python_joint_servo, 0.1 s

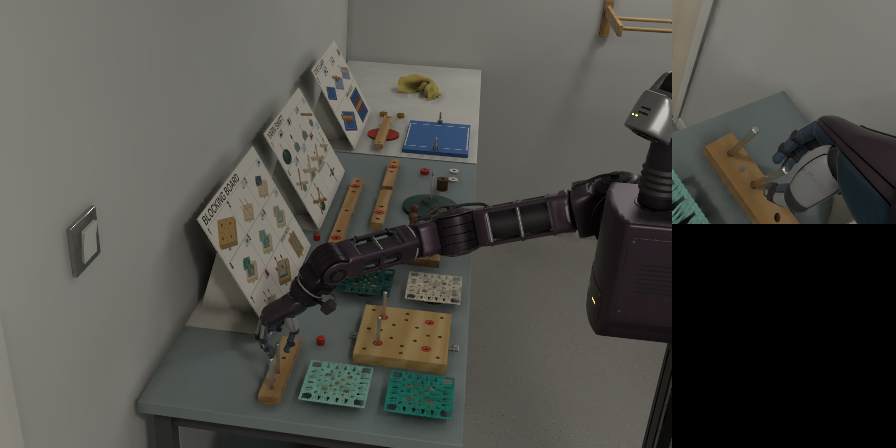R joints 69 8 -71 48 48 -54 28, 679 -7 79, 0 0 -100, 97 25 0, 20, tips 13 23 104, 20 55 105, 5 56 105, -8 34 55, -18 33 50. Torso joints 670. Base. Camera 380 1260 991, 14 -89 -44, -99 -16 3
arm.servo_j([1.210, 0.138, -1.235, 0.831, 0.832, -0.940, 0.487])
arm.gripper.move(0.020)
arm.move_thumb(0.013, 0.023, 0.104)
arm.move_index(0.020, 0.055, 0.105)
arm.move_middle(0.005, 0.056, 0.105)
arm.move_ring(-0.008, 0.034, 0.055)
arm.move_little(-0.018, 0.033, 0.050)
torso.move(0.670)
base.move(0.000, 0.000, 0.000)

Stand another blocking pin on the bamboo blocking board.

arm.servo_j([1.209, 0.139, -1.236, 0.833, 0.829, -0.939, 0.490])
arm.gripper.move(0.018)
arm.move_thumb(0.013, 0.025, 0.104)
arm.move_index(0.020, 0.052, 0.105)
arm.move_middle(0.005, 0.053, 0.105)
arm.move_ring(-0.008, 0.034, 0.054)
arm.move_little(-0.017, 0.033, 0.050)
